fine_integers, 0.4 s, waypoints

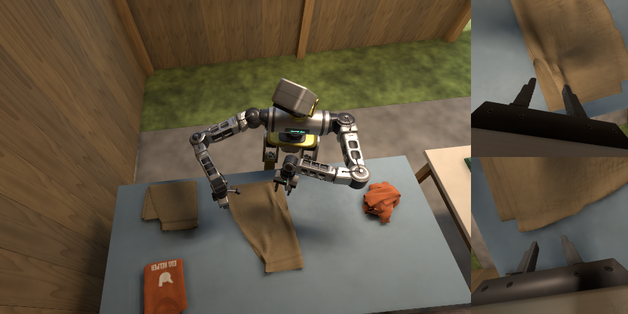R 433 -333 98, -1 2 -100, 93 37 0, 45. L 351 -43 125, 24 -8 -97, -21 -98 3, 53. Base. Camera 943 -115 1426, -50 -13 -85, -14 99 -6
43304,-33256,9755,-17570,-25782,-182,4486,35123,-4262,12494,30448,-3129,3802,5251,0,0,0

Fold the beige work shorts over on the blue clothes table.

39382,-32395,6118,-17861,-25853,70,4486,30267,-9734,7432,31221,3540,1118,5251,-10,-1,0
